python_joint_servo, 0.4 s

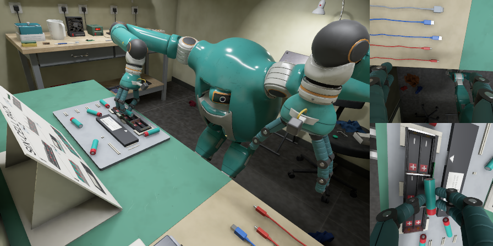R joints 105 80 -66 132 84 -83 67, 455 -184 886, 27 5 -96, 94 18 28, 14, tips 0 -17 145, 12 14 147, -12 14 146. L joints 153 103 -105 100 -69 104 -63, 441 419 1037, 0 0 -100, 0 -100 0, 126, tips 0 75 145, 12 -74 147, -12 -74 147. Torso joints 369. Base. Camera 855 503 1324, -63 -58 -52, -72 69 10
right.servo_j([1.839, 1.395, -1.146, 2.303, 1.472, -1.442, 1.171])
right.gripper.move(0.014)
right.move_thumb(0.000, -0.017, 0.145)
right.move_index(0.012, 0.014, 0.147)
right.move_middle(-0.012, 0.014, 0.146)
left.servo_j([2.678, 1.806, -1.833, 1.750, -1.205, 1.819, -1.095])
left.gripper.move(0.126)
left.move_thumb(0.000, 0.075, 0.145)
left.move_index(0.012, -0.074, 0.147)
left.move_middle(-0.012, -0.074, 0.147)
torso.move(0.369)
base.move(0.000, 0.000, 0.000)

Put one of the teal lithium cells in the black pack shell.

right.servo_j([1.858, 1.369, -1.186, 2.348, 1.424, -1.483, 1.436])
right.gripper.move(0.000)
right.move_thumb(0.000, -0.009, 0.143)
right.move_index(0.012, 0.008, 0.144)
right.move_middle(-0.012, 0.008, 0.144)
